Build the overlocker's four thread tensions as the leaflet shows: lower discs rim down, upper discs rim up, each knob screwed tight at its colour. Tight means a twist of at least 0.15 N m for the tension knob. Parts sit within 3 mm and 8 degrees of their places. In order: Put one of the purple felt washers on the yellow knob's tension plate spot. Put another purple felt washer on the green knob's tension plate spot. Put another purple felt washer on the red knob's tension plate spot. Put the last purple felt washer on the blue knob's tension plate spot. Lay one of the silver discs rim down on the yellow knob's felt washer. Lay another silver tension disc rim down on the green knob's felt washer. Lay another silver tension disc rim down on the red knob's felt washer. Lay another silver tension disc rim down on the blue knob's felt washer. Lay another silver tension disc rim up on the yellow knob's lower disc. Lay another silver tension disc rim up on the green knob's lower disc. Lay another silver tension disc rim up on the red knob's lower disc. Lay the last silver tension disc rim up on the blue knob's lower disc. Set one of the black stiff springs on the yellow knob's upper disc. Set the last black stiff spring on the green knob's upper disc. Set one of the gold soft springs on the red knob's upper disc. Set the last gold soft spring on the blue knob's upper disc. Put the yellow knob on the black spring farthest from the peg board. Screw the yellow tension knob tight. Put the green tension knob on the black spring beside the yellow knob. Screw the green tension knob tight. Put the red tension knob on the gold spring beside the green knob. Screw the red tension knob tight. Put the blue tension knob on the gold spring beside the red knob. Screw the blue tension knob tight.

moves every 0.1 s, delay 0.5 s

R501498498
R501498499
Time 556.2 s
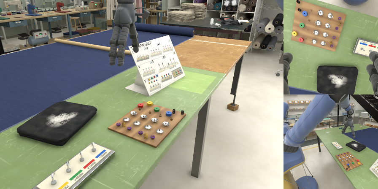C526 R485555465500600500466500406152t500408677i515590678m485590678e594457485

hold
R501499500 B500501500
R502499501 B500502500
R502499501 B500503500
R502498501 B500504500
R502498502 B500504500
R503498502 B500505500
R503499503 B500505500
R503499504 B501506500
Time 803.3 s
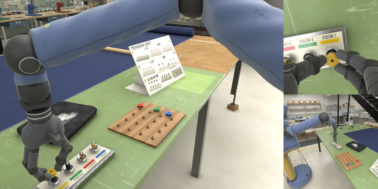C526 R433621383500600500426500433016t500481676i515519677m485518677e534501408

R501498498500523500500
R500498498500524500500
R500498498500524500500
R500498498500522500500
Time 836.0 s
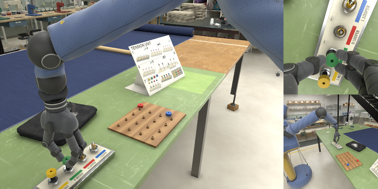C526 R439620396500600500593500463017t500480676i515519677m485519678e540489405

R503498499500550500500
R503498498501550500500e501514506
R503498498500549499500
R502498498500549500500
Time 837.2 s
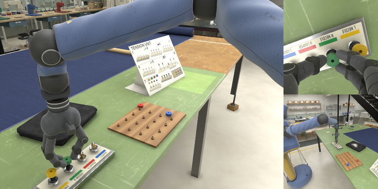C526 R441620396500600500414500448017t500481676i515519677m485520678e545504413

R499498498500548500500
R499498499500546500500
R500498499500529500500
R500498499
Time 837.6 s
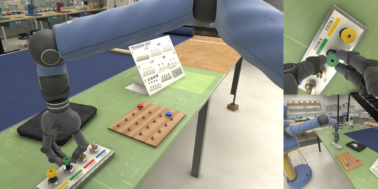C526 R441620395500600500401500512017t500480676i515519677m485520678e545505414

hold
hold
R500497499501500500500t500504499i500498499m500498499
Rt500499500i500499500m500499500e497495497
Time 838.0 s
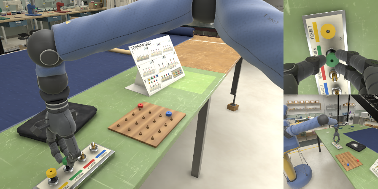C526 R440620395500600500431500572017t500480676i515518677m485519678e544505414

R500496499t500498500i500502500m500502500e497491496
R500494499500496500500t500497500i500503500m500503500e498490496
R501494499500479500500t500497500i500504500m500505500
R502496499500461500500
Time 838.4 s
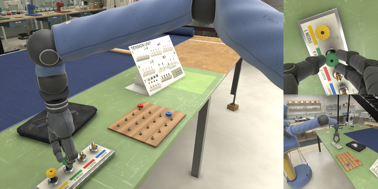C526 R440620395500600500438500578017t500479676i515518677m485519678e544506414

R502497499500452500500t500498500i500503500m500503500
R502497500500450500500i500503500m500502500
R501498500500451500500t500499500i500503501e498494496
R501499500500450500500t500499500
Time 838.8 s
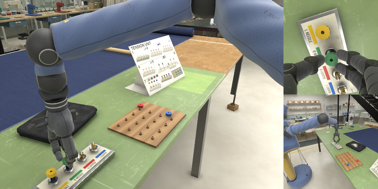C526 R440619395500600500434500575022t500476677i515520677m485521678e543502412

R501499500500450500500m500501500
R501498499500450500500
R501498499500450500500e496492495
R501498499500452500500
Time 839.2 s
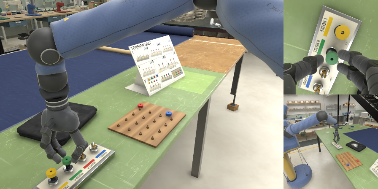C526 R441619395500600500401500514028t500474677i515524677m485524678e543496410

R501498500500454500500e496497497
R500498500500457500500
R499499499500455500500e495496496
R499498498500452500500
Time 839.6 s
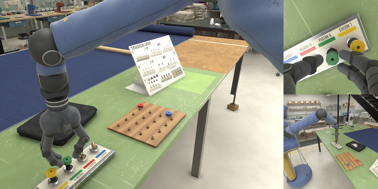C526 R441619396500600500417500444030t500473677i515525678m485525678e542491407

R500498498500450500500
R500498499500450500500
R499498498500450500500e493491492
R499498498500450500500
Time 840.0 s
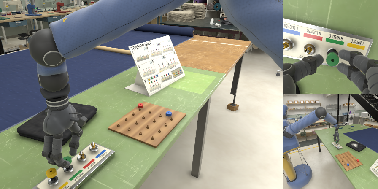C526 R440619396500600500471500404030t500473677i515525678m485525678e542488405

R500499499500450500500
R499498498500450501500
R500498497500449501500
R500497497500448500500
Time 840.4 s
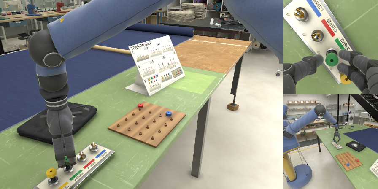C526 R440619396500600500543500410030t500473677i515525678m485525678e539482401

R500497498500448500500
R500498498500448500500e490490487
R501498498500450500500e493495492
R501498498499451500500e496499497
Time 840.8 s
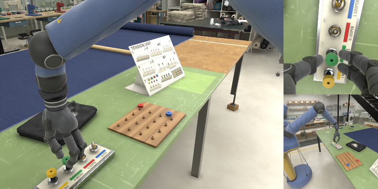C526 R439619395500600500593500464030t500473677i515525678m485525678e536476396

R501498498499452500500e498502501
R501498499500452501500e498504502
R501498498500451501500t500503500i500497500m500498500e499503502
R502499498500451500500t500502500i500498500m500499500e498504501
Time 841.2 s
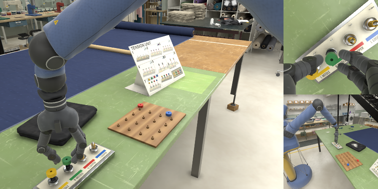C526 R439619395500600500592499539030t500473677i515525678m485525678e533469389

R502499498500451500500e497504501
R501500499500460500500t500505500i500495500m500496500e498506503
R501501499500480500500e499509507
R501502499m500496500e500512510
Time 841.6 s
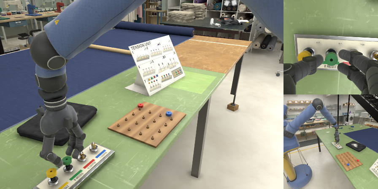C526 R439619395500600500544500590030t500473677i515525678m485525678e533468388

R501501499t500501500i500499500m500501500e501512510
R501501499500510500500t500504499i500498499m500499500e501514511
R500501499500530500500t500508497i500495498m500496499
R499500499501545500500t500509496i500494497m500494498e503520515
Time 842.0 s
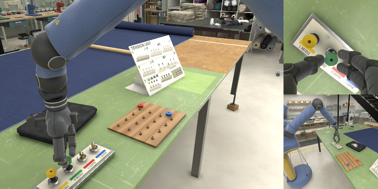C526 R440619395500600500483500599023t500477677i515522678m485523678e533468388

R500500500501548500500t500508497i500495498
R500499500500546500500t500508497i500495499m500494498e501513509
R500499500500545500500
R500499499501547500500m500495499
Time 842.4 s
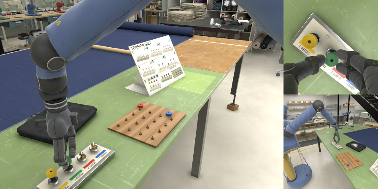C526 R440620395500600500492500600020t500478677i515519678m485522678e534472392

R500499500500549500500
R501499500500550500500
R501499500500551500500e503520513
R501500500500551500500
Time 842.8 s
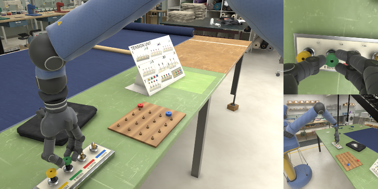C526 R439620395500600500557500582017t500480676i515518677m485520677e536478397

R502499500500550500500
R502499499501550500500e502518510
R502500499500551499500
R502500499500550500500
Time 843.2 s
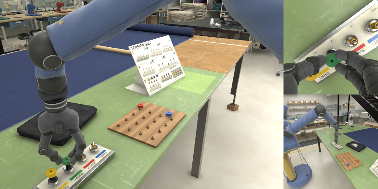C526 R439620395500600500597500524017t500480676i515518678m485520678e538482401

R502499499500550500500
R503499499500550500500e502517508
R503499499500550500500
R503499499500550500500
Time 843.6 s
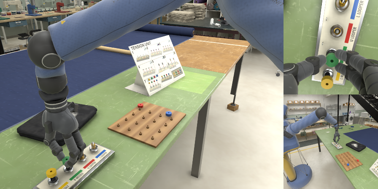C526 R439620396500600500587500452017t500480676i515518678m485520678e540489405

R502499498500550500500e501515507
R502499498500550499500
R502499498500551499500e499515506
R502499498501550500500
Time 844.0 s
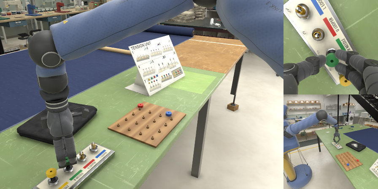C526 R440620396500600500532500405017t500480676i515518677m485520678e542494409

R501499498501548500500
R501499498500548500500e499513504
R500499498500546500500
R501499499500546500500
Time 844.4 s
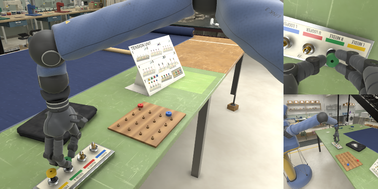C526 R440620396500600500458500409017t500480676i515518678m485520678e544499411

R500499498500545500500
R500499498500544500500e497500499
R499499499501545500500e495493496
R499499499501546500500
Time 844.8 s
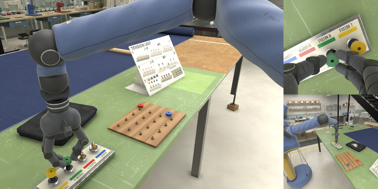C526 R441620396500600500409500459017t500480676i515518678m485520678e544504413

R499499499500547500500
R499499499500542500500
R500499499500525500500
hold
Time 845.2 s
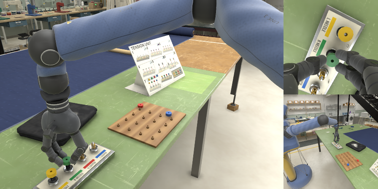C526 R441620395500600500403500524017t500480676i515518678m485520678e544505414

hold
R500498499t500507498i500496499
R500497499t500503499i500498499m500498499e497496497
R500496500t500499500i500501500m500501500e498491496
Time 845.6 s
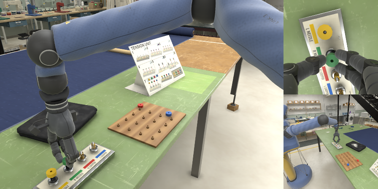C526 R440620395500600500436500577017t500480676i515518678m485520678e544505414

R501495499501496500500t500498500i500502500m500502500e498491496
R501494499500479500500t500498500i500503500m500503500e498491496
R501495500500461500500t500497500i500504500m500505500e498491496
R502496500500452500500e498491496
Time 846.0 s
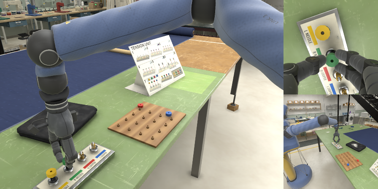C526 R440620395500600500438500578017t500480676i515518678m485520678e544505414

R502498499500451500500i500503500m500502500
R501498499500450500500i500503500m500501500
R501498500500450500500t500499500
R501498500500450500500e497492495
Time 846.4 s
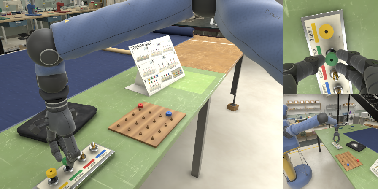C526 R440619395500600500423500564022t500477676i515520678m485522678e543501412

R501499500500451500500t500499500
R501499500500450500500t500499500
R500497499500451500500
R500498499500453500500e497496497
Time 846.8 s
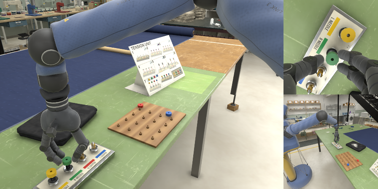C526 R440619395500600500400500495028t500475677i515524678m485525678e543496410

R500498499500457500500e498502500
R501499499500456500500
R499498499500453500500
R499498498500450500500
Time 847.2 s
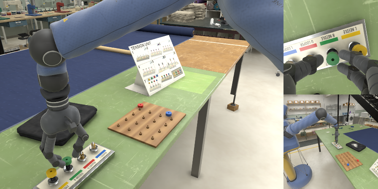C526 R441619396500600500429500429029t500474677i515525678m485525678e542490407

R500498498500451500500e494491493
R500498498500450501500
R499499499500450501500
R500499499500450500500
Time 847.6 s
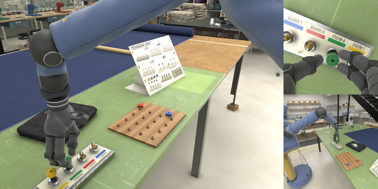C526 R440619396500600500489500401030t500473677i515525678m485525678e541488405

R499497498500450500500
R499498497500449500500
R500498497500448500500e491489488
R500498498500447501500
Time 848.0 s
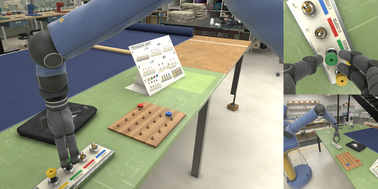C526 R440619396500600500559500419030t500473677i515525678m485525678e539482401

R501498499500448501500
R501498498500449500500e491492488
R501497497500451500500e494498495
R501498498500452500500e497503501
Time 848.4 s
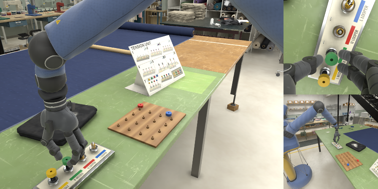C526 R439619395500600500598500481030t500473677i515525678m485525678e535474394

R501498499500452500500e498503502
R501499499500452500500t500502500i500498500m500498500e498504502
R501498498500452500500t500503499e498503501
R502499498500452500500t500502500i500499500m500499500e498503501
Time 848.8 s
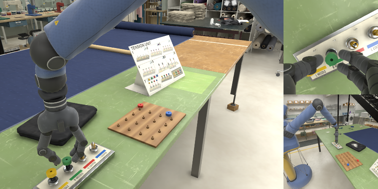C526 R439619395500600500584500555030t500473677i515525678m485525678e533469388

R502500498500461500500t500505500i500496500m500496500e498505503
R501501499500478500500i500496500e499510507
R501502499t500504500i500496500m500496500e500513510
Rt500499500i500496500m500496500e501513510
